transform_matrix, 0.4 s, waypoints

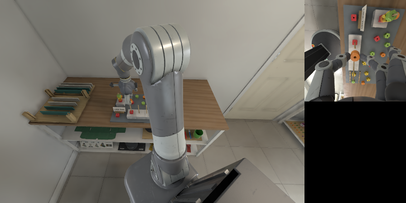R 533 -46 200, 1 0 -100, 82 -57 1, 24, tips 0 -25 175, 30 100 175, 0 22 177, -30 102 174. Base. Head -33 49. Camera 6 114 789, 55 -36 -75, -55 -84 0
matrix: 0.571 0.821 0.009 0.533 0.821 -0.571 -0.001 -0.046 0.004 0.008 -1.000 0.200; gripper: 0.024; thumb: 0.000 -0.025 0.175; index: 0.030 0.100 0.175; middle: 0.000 0.022 0.177; ring: -0.030 0.102 0.174
base: 0.000 0.000 0.000
head: -0.578 0.854

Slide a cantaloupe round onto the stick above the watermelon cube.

matrix: 0.571 0.821 0.000 0.538 0.821 -0.571 0.004 -0.038 0.003 -0.002 -1.000 0.169; gripper: 0.009; thumb: 0.000 -0.019 0.173; middle: 0.000 0.012 0.174; ring: -0.030 0.108 0.170
head: -0.577 0.854
